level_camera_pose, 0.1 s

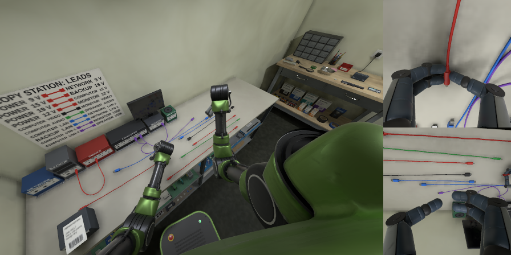R 125 555 581, -22 96 20, -68 -1 -73, 16, tips 0 -17 130, 12 16 131, -12 16 131. L -192 811 408, 0 100 5, -73 -4 68, 6, tips 0 12 128, 12 -10 130, -12 -11 130. Base. Head -24 50. Camera 1661, 0 77 64, 100 0 0
R531639395478596520432499427016t500500500i500500500m500500500 L452703352500600505427496568006t500500500i500500500m500500500 B500500500 E500500

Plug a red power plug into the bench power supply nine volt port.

R531639395478596520432500427016m500501500 L454701352500600506427496568000t500496498i500503499m500503499
